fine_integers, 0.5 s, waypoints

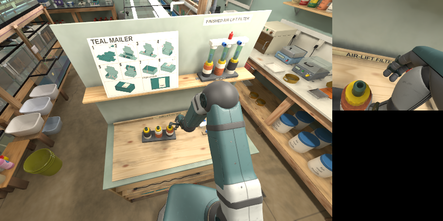R 546 248 1032, 1 34 -94, 100 0 1, 55, tips 15 12 125, 21 81 125, 4 82 125. Base. Head 14 49. Camera 17 190 1808, 63 15 -76, 23 -97 0
54617,24754,103172,-20334,-20454,-3608,5457,1522,1209,12459,2121,8147,12549,431,8185,12521,0,0,0,2357,8635

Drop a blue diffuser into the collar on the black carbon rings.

55991,20781,102445,-20908,-20542,-3268,3083,1522,2425,12463,2121,6997,12549,432,6894,12525,0,0,0,2356,8635
